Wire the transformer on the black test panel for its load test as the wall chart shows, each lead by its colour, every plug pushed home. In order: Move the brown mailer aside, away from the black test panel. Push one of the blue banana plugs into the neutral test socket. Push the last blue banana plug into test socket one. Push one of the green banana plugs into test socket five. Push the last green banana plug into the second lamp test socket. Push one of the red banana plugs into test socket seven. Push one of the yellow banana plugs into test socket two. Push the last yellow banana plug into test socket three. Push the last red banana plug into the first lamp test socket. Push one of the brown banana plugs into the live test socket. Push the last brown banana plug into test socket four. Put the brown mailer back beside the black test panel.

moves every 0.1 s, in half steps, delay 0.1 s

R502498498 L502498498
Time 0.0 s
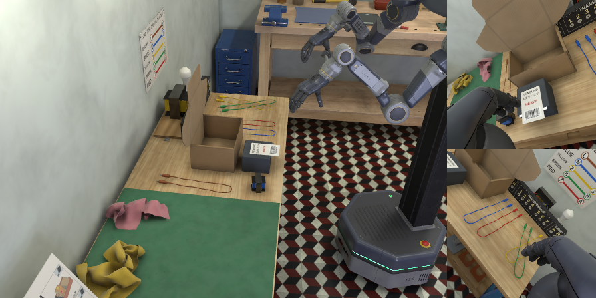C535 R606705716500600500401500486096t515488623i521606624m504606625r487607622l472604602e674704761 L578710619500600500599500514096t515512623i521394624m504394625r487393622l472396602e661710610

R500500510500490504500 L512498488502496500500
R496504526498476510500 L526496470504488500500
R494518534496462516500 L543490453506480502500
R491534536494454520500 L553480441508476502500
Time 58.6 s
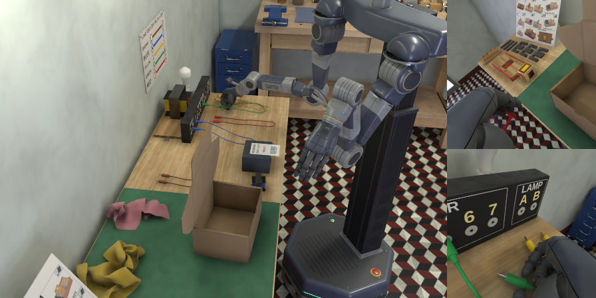C535 R500772726460590485465500594009t517530606i518564608m506543574r490540566l479539559e599723671 L558695507482598511552500586096t515512623i521394624m504394625r487393622l472396602e600714550

Ri501495500
hold
Rt500503500i501495500
Ri500495500
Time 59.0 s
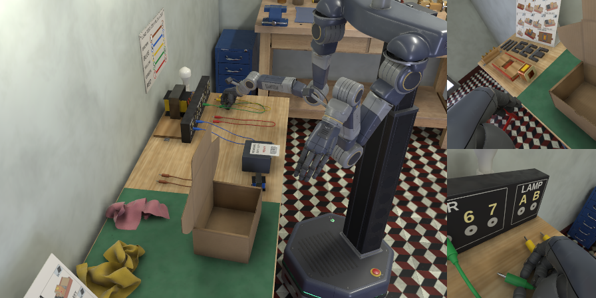C535 R500772726460590485465500594003t518533606i519560608m506543574r490540566l479539559e599723671 L558695507482598511552500586096t515512623i521394624m504394625r487393622l472396602e600714550

Rt500500501i499500500
Rt500500499i500498499
Rt500503498i501495498m500500497r500500498l500500498
R502500498t500505497i501493497r500500497
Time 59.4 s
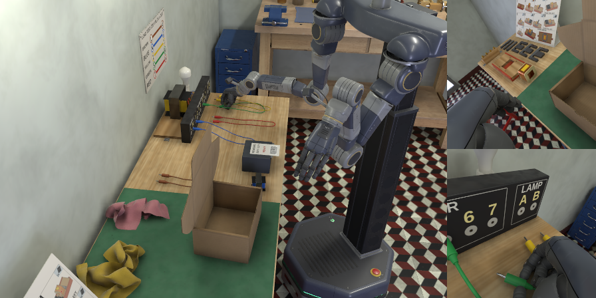C535 R500772726460590485465500594002t518534606i518558608m506543574r490540566l479539559e599723671 L558695507482598511552500586096t515512623i521394624m504394625r487393622l472396602e600714550

R502492498m500500497l501500497
R500480500t500505498i501495498m500500497r500500497
R500462502500502500500t500503499i500497499m500500497r500500497l501500498
R500450506500506500500t500502499m500500497l500500498
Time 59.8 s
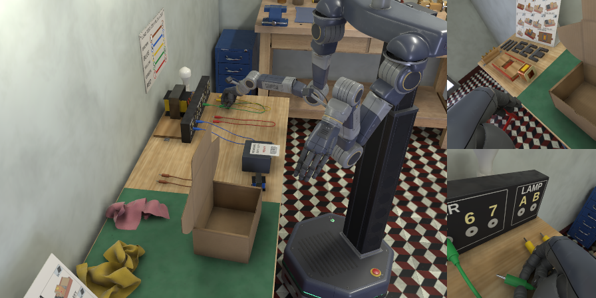C535 R500769726460591485465500594001t518534606i519557607m506544570r490540562l479540556e599723671 L558695507482598511552500586096t515512623i521394624m504394625r487393622l472396602e600714550

R500444520500518500500t500502499m500500497r500501498l500500498
R495446536500530500500m500501498l500501499
R493462554500534500500l500501499
R491480564500536500500e469484552
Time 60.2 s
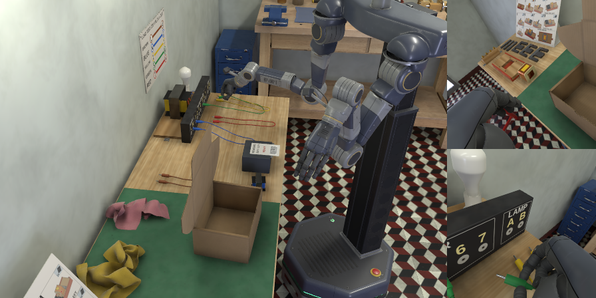C535 R499759731459591490477500597001t517534606i518557608m507544567r490541560l479540554e597723675 L558695507482598511552500586096t515512623i521394624m504394625r487393622l472396602e600714550

R491494570500536500500
R491502570500534500500
R491512560500532500500
R491520550500526500500
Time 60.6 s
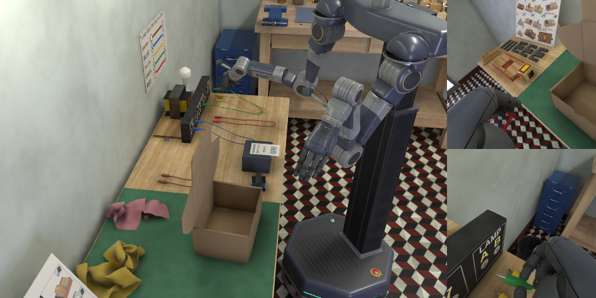C535 R496758748458591503507500600001t517534606i518557608m507544566r490541560l479541554e586718687 L558695507482598511552500586096t515512623i521394624m504394625r487393622l472396602e600714550

R493524536502516500500t501503499i501496498r499501499
R496522522t500502499i500497499
R500512510
hold
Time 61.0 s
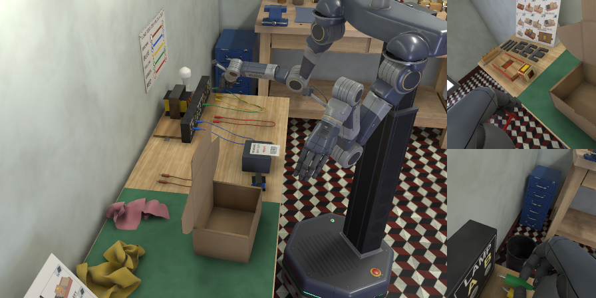C535 R494763755458591507517500599001t518534606i518557608m507544566r490542559l479541554e582715690 L558695507482598511552500586096t515512623i521394624m504394625r487393622l472396602e600714550

hold
Ri501497498
hold
hold
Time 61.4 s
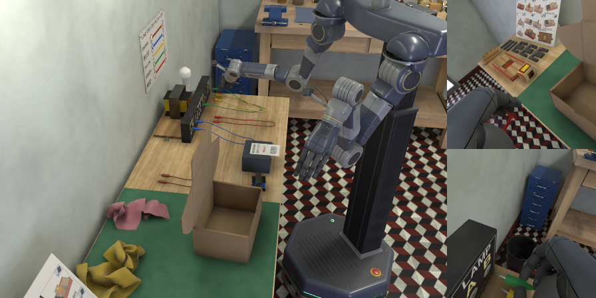C535 R494763755458591507517500599001t518534606i519557608m507544566r490542559l479541554e582715690 L558695507482598511552500586096t515512623i521394624m504394625r487393622l472396602e600714550

R502500498
hold
hold
hold
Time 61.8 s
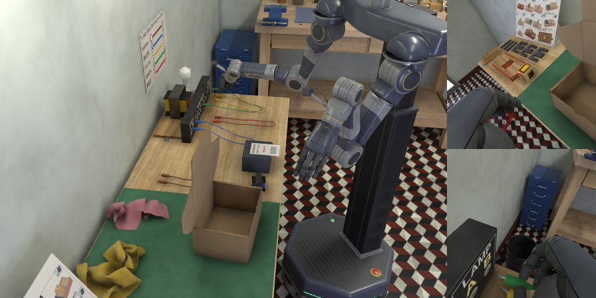C535 R494763755458591507517500599001t518534606i519557608m507544566r490542559l479541554e582715690 L558695507482598511552500586096t515512623i521394624m504394625r487393622l472396602e600714550

R496496500500504500500
R490496500498510500500
R488496502
R488498502
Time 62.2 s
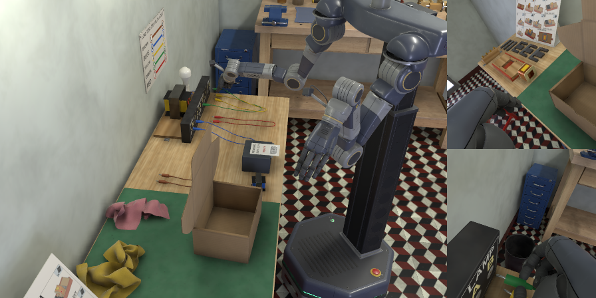C535 R492763756459591508521501598001t518534606i519557608m507544566r490542559l479541554e579714691 L558695507482598511552500586096t515512623i521394624m504394625r487393622l472396602e600714550

R490496502
R490498500
R494496500
hold
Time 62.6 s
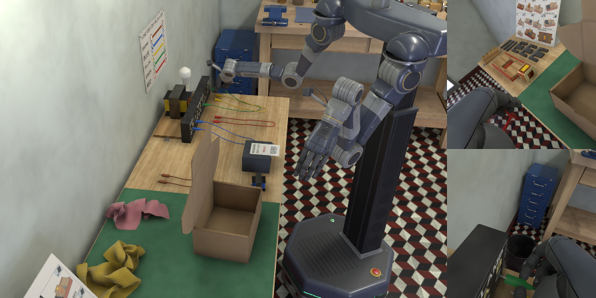C535 R490763756459591508521501598001t517534606i519557608m507544566r490542559l479541554e577713692 L558695507482598511552500586096t515512623i521394624m504394625r487393622l472396602e600714550

hold
hold
R500498498t501503498i500496498m500500501r500500501
R498498498t501507497i501493497
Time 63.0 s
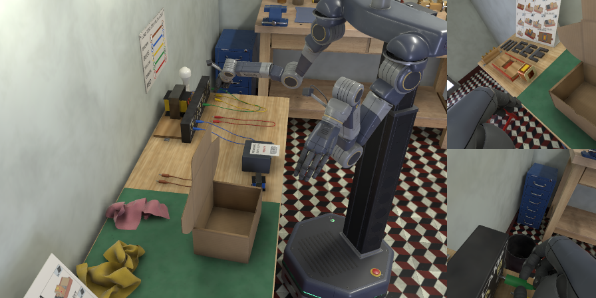C535 R490763756459591508521501598001t517534606i519557608m507544566r490542559l479541554e577713692 L558695507482598511552500586096t515512623i521394624m504394625r487393622l472396602e600714550

R492498500t502511495i502489494m500500499r500500499l500500499
R486498500t502513493i503487492m500500497r500501498
R482496498t502516492i503485491r500501497l500501498
R480496496t503518490i504483489
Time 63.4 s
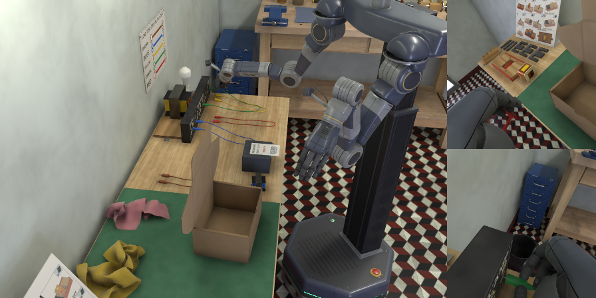C535 R488763756459591508522501598000t517535605i519556607m507544564r490542558l478541553e575711693 L558694507482598511552500586096t515512623i521394624m504394625r487393622l472396602e600714550

R476494496t503519488i504481487m500501499r500501498
R474494498t504521486i505479484m500501499l500500499
R474494498502498500500t504522486i505478484
R474492496m500500499
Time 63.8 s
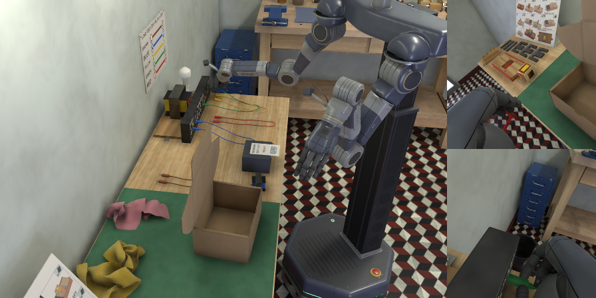C535 R486763756460591509522501597000t516537605i518557608m507545563r490543556l478542551e573710693 L558694508482598511552500586096t515512623i521394624m504394625r487393622l472396602e600714550

R474494496
R474494498
hold
hold
R490494498t505516490i504482488
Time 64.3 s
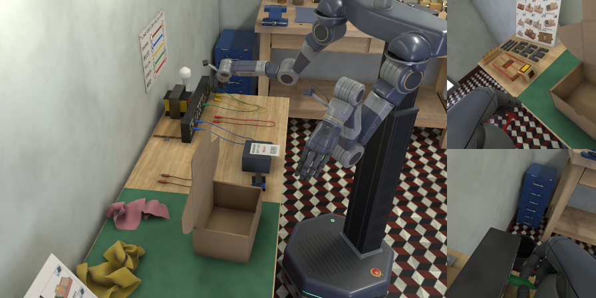C535 R486763756460591509523500597000t514537605i518557608m507545563r490543556l478541551e572709693 L559694507481598511552500586096t515512623i521394624m504394625r487393622l472396602e600714550

R504496500t502506497i501493497
R504496500t500499500i500501500
R502496498t500498500i500502500
Rt500497500i500503500
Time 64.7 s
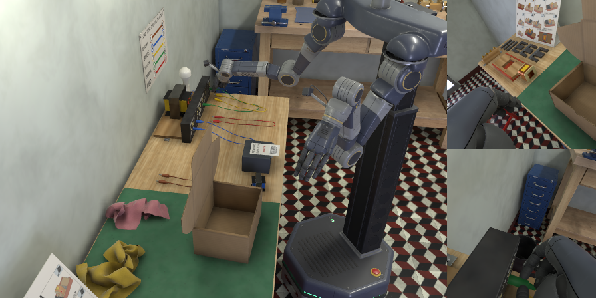C535 R486763756459591509521500598001t514536605i518559608m507545563r490543556l478541551e574711693 L558695507482598511551500586096t515512623i521394624m504394625r487393622l472396602e600714550

R504496498t500496500i500503499e504498506
R512480496t501496501i499505499m500499505r500498503l501499504
R522464490t502497501m500498507r500497504l500499503
R538470469i500502500m500499508r500499505l501498506
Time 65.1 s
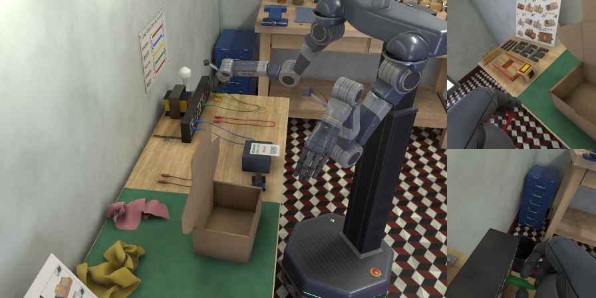C535 R487761756459591509521500598007t514532605i518562608m507545564r490542557l478541552e575711693 L558695507482598511551500586096t515512623i521394624m504394625r487393622l472396602e600714550

R547486445500498500500t502499500m500500506r500499503l500500503
R535496423m500500505l500500503
R515500410500498500500r500500502l500500502
R501500404r500500502
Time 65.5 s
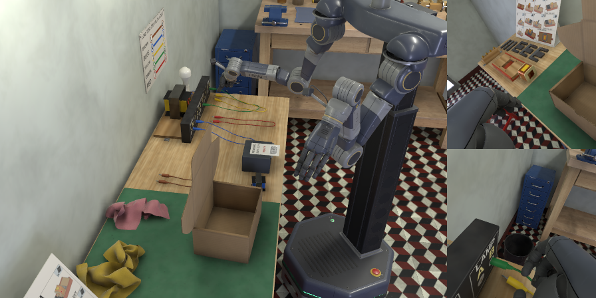C535 R495758745459591509520500598009t517530606i518565608m507544573r490540562l478540557e584718686 L558694507482598511552500586096t515512623i521394624m504394625r487393622l472396602e600714550

R495500402500498500500r500500502e514512472
R493500404t500500501r500500502l501500501
R495500404500498500500r500500502
R495498404r500500502
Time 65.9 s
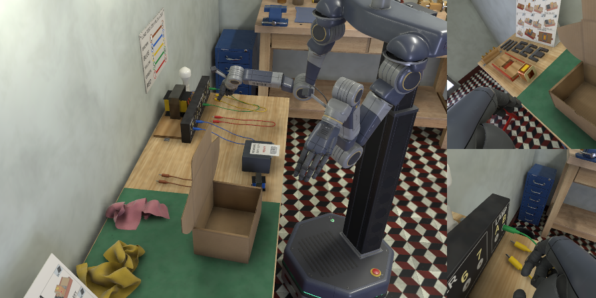C535 R494758721459591508519500598009t517530606i518564608m507543574r490540564l478540559e588721677 L558695507482598511552500586096t515512623i521394624m504394625r487393622l472396602e600714550

R495498404498498500500l500499501
R495502406498496500500
R497508412
R499520430500498500500
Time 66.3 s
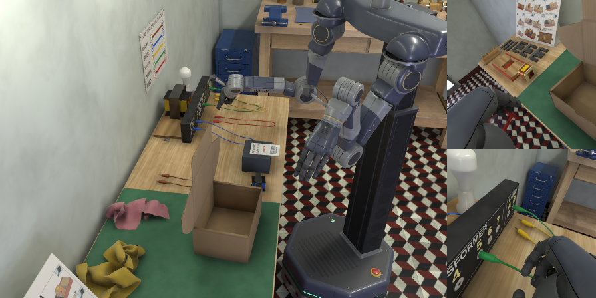C535 R493758700459591507517500599009t517530607i518564608m507543574r490540566l478539560e588722673 L558695507482598511552500586096t515512623i521394624m504394625r487393622l472396602e600714550

R501532446
R503534464
R502530478e498498504
R502516490
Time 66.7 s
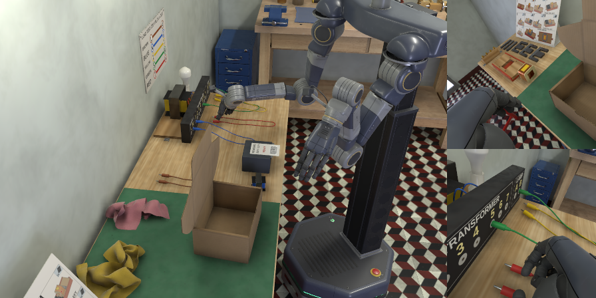C535 R493765690459591507516500599009t517530607i518564608m507543574r490540566l478539560e587722672 L558695507482598511552500586096t515512623i521394624m504394625r487393622l472396602e600714550

R502504498
hold
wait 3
R502498502
hold
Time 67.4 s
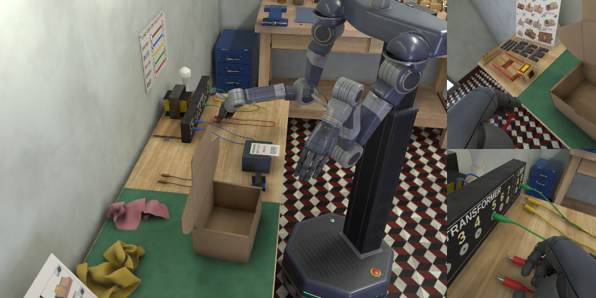C535 R493766689459591507516500599009t517530607i518564608m507543574r490540566l478539560e587722672 L558695507482598511552500586096t515512623i521394624m504394625r487393622l472396602e600714550

hold
hold
R498512504
R494524506500500502500
R496526506
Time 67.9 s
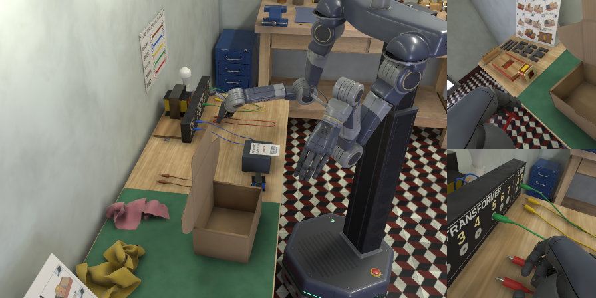C535 R493767689459591507516500599009t517530607i518564608m507543574r490540566l478539560e587722672 L558695507482598511552500586096t515512623i521394624m504394625r487393622l472396602e600714550

R500522502
R504514500
hold
hold
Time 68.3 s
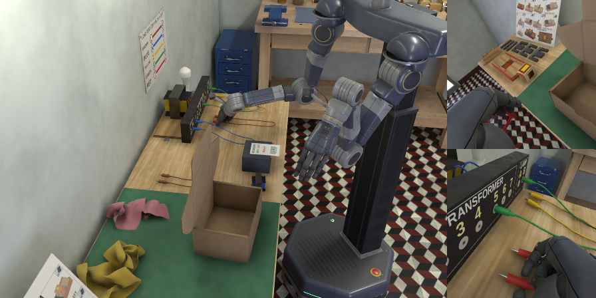C535 R492772690458590507516500599009t518530606i518564608m507543574r490540566l478539560e587722672 L558695507482598511552500586096t515512623i521394624m504394625r487393622l472396602e600714550

hold
Rt500504500i500495500
hold
Ri500495500
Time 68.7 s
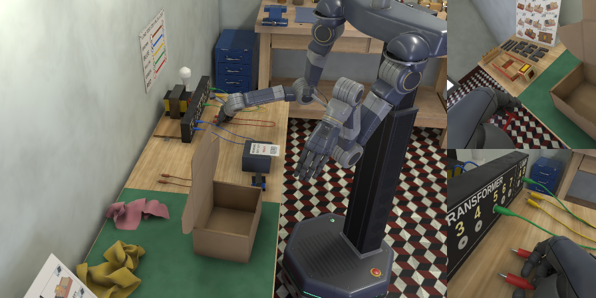C535 R492772690458590507516500599006t518532606i518562608m507543574r490540566l478539560e587722672 L558695507482598511552500586096t515512623i521394624m504394625r487393622l472396602e600714550

Rt499503500i500495500
hold
Rt499498500i500499500
Rt500500499i501498499m500500499r500500499l501500499
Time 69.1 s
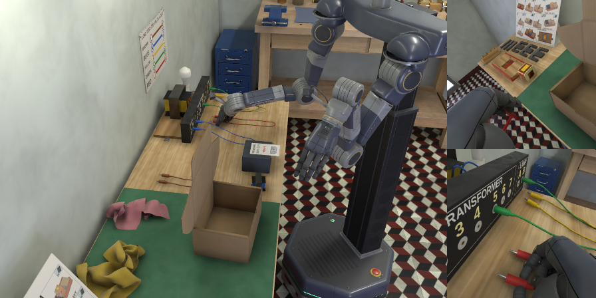C535 R492772690458590507516500599002t518534607i518558608m507543574r490540566l478539560e587722672 L558695507482598511552500586096t515512623i521394624m504394625r487393622l472396602e600714550

Rt500503498i501496498m500500497r500500497l501500497
Rt500505498i501496498
Rt500504498m500500497r500500497l501500497
R502496498t500506498i500494498m500500497r500500497l501501497
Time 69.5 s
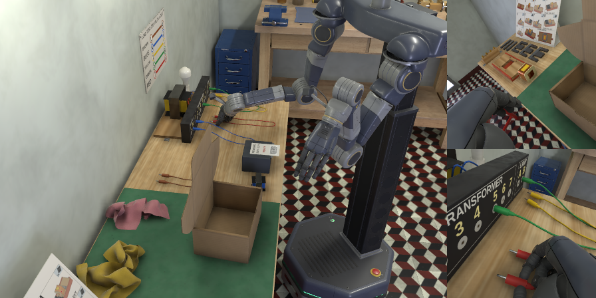C535 R492772690458590507516500599001t518534605i519557607m507543571r490540563l479539557e587722672 L558695507482598511552500586096t515512623i521394624m504394625r487393622l472396602e600714550

R502488500m500500497
R500472500t501505498i501495498m500500497r500500497l500500498
R502458502t501503499i501497499m500500497r500500497l500500498
R502448514t500502499i500498499m500500497r500501498l500501498
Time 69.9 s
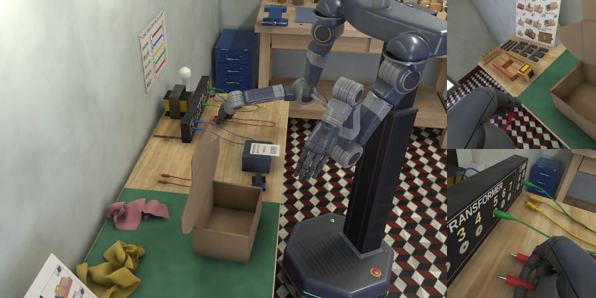C535 R492767690458590507516500599001t518534606i519557608m507543567r490540559l479539554e587722672 L558695507482598511552500586096t515512623i521394624m504394625r487393622l472396602e600714550

R502442534m500501498l500501499
R499450556t500502499m500501500r499502500l500501500
R501470576
R503488590e500496522
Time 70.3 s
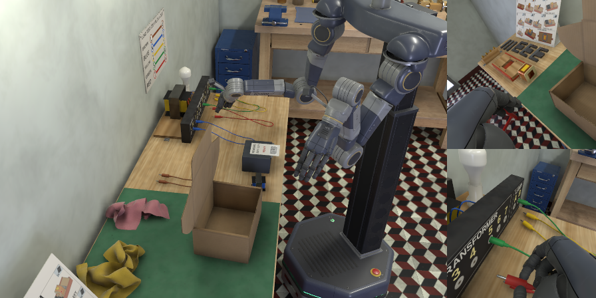C535 R492757699458590507516500599001t518534606i518557608m507544566r490541558l479541553e587722673 L558695507482598511552500586096t515512623i521394624m504394625r487393622l472396602e600714550

R503496594
R503500590
R503504584
R501510572m500500501r500500501l500500501
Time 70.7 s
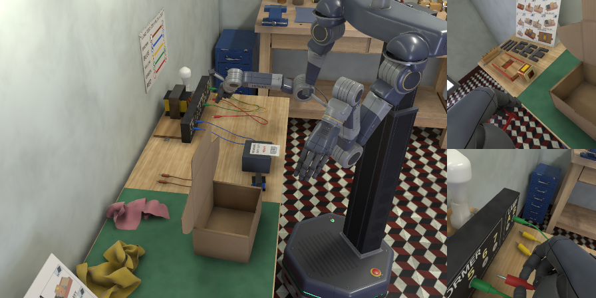C535 R492757719458591506516501599002t518534606i518557608m507544566r490542559l478541553e587721677 L558695507482598511552500586096t515512623i521394624m504394625r487393622l472396602e600714550

R497518556i501497498
R495524538t501503499i501496498m499500500r501500500
R496522526t501502499i501497498r500500499l501500500
R498514514
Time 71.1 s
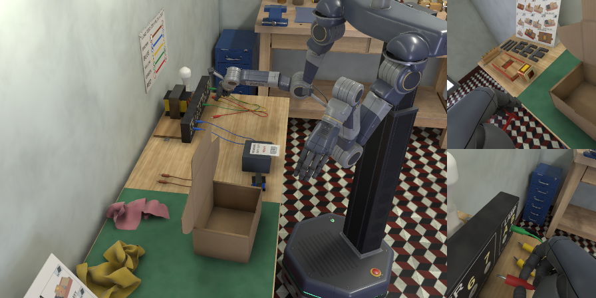C535 R490762731458591506516500599002t518534606i519557608m506544566r490542559l478541554e584719681 L558695507482598511552500586096t515512623i521394624m504394625r487393622l472396602e600714550

R500504506
R502500500
Rr500500501
hold
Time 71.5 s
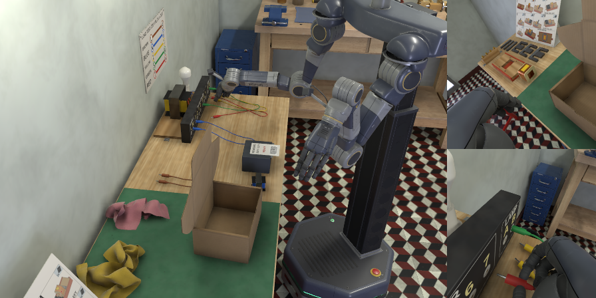C535 R490763732458590507516500599002t519534606i519557608m506544566r490542559l479541554e584719682 L558695507482598511552500586096t515512623i521394624m504394625r487393622l472396602e600714550

hold
hold
R502498498
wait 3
R494498500500504500500
R488496502
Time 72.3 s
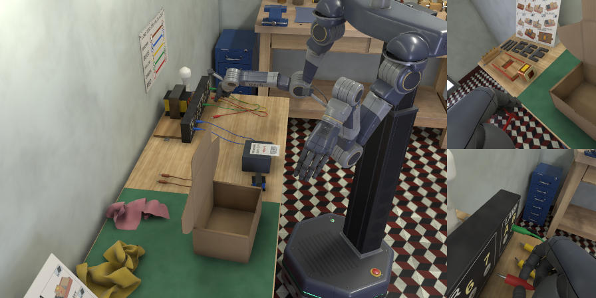C535 R490763732458591507516500599002t519534606i519557608m506544566r490542560l479541554e584719682 L558695507482598511552500586096t515512623i521394624m504394625r487393622l472396602e600714550

R486496504502504500500
R488498502
R490500502500500500500
R490498502
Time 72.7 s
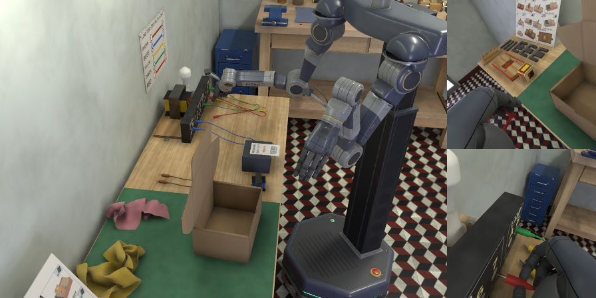C535 R487763732458591509519499598002t519534606i519557608m506544566r490542560l479541554e580717684 L558695507482598511552500586096t515512623i521394624m504394625r487393622l472396602e600714550

hold
hold
R500498500
hold
hold
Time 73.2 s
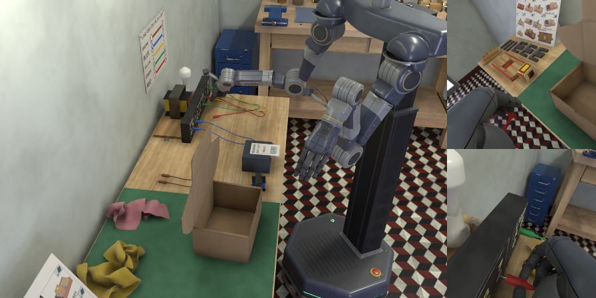C535 R485763733458591508519500598002t518534606i519557607m506544566r490542560l479541554e579717684 L558695507482598511552500586096t515512623i521394624m504394625r487393622l472396602e600714550

Rt501505498i501495497m501500501
R498498500t501510496i501490495
R492498500t502516492i503485491m500500499r500500499l500500499e490492512
R486496498t503519489i504483489m500500498r500501498l500500498
R482496498t503521487i505481486m500500497r500501497
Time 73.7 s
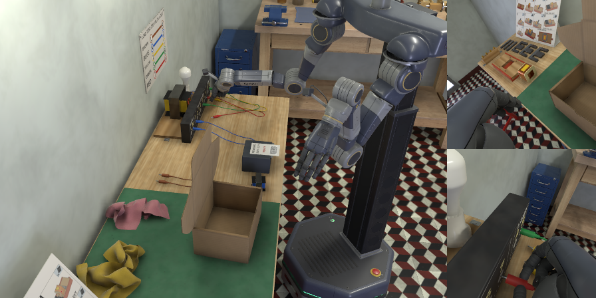C535 R484763733458591508519500598000t518535606i519556607m506544566r490542559l478541554e577716686 L558695507482598511552500586096t515512623i521394624m504394625r487393622l472396602e600714550

R480496496t503523485i505479484l500501498
R476494498m500501498
R474494498
R474494498t504521486r500501499
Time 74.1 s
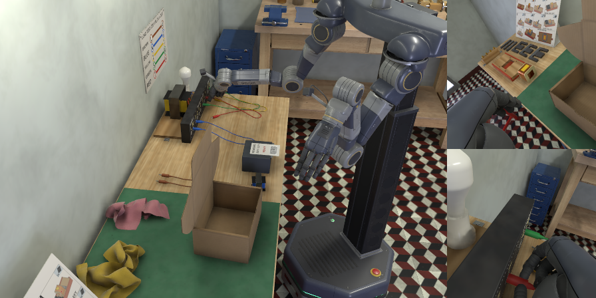C535 R482763733459591509520500598000t517537605i518557608m507545563r490542557l478542551e575714686 L558694507482598511552500586096t515512623i521394624m504394625r487393622l472396602e600714550

R472494498
hold
hold
hold
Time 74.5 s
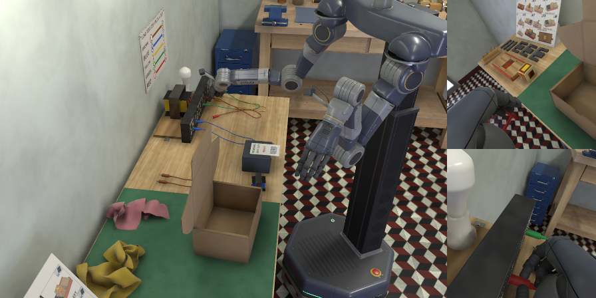C535 R482763733459591509521500598000t515537605i518558608m507545563r490543556l478542551e574714687 L559694507481598512552500586096t515512623i521394624m504394625r487393622l472396602e600714550

hold
R490496500t503511494i503487493
R502496502t501500500i500499500
R504498502t500498500i500501500
Rt500497500i500503500
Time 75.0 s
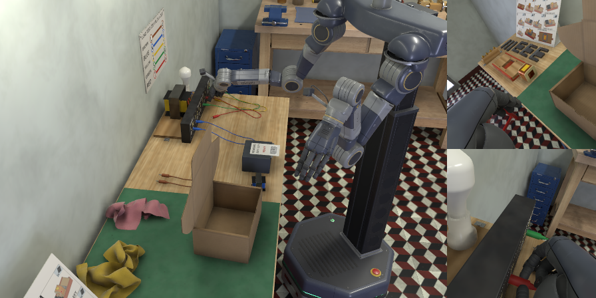C535 R482763733458590508519500598001t515536605i518558608m507545563r490543556l478542551e576715686 L558695507482598511551500586096t515512623i521394624m504394625r487393622l472396602e600714550

Rt500497500i500503500
R504494500t500495502i499505500m500499503r500499502l500499501
R512478500500502500500t501497501m500498507r500500504l500500503
R524462500500506500500t502498501m500498507r500499504l500499504
